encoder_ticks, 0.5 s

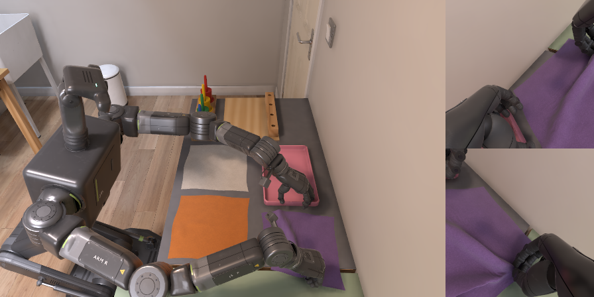R joints 91 20 -56 49 56 -67 7, 769 -182 24, 0 1 -100, 96 26 0, 0, tips 17 45 121, 22 60 125, 5 56 125, -13 53 121, -28 55 109. L joints 98 9 -68 55 51 -72 35, 741 37 62, 1 0 -100, -99 15 -2, 55, tips 15 -12 124, 21 -82 126, 4 -82 126, -12 -83 121, -28 -85 109. Torso joints 134. Base. Camera 627 -631 891, -12 73 -67, 99 14 -4
3085,2277,1416,2611,2690,1291,2131,0,17,45,121,22,60,125,5,56,125,-13,53,121,-28,55,109,3165,2150,1273,2676,2634,1230,2450,55,15,-12,124,21,-82,126,4,-82,126,-12,-83,121,-28,-85,109,134,0,0,2048

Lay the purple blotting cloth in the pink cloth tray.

3085,2277,1416,2610,2690,1291,2131,0,19,66,110,20,42,118,4,49,121,-13,52,121,-28,55,109,3151,2107,1274,2596,2638,1280,2394,51,15,-16,124,21,-80,125,4,-80,125,-12,-82,121,-28,-83,109,134,0,0,2048
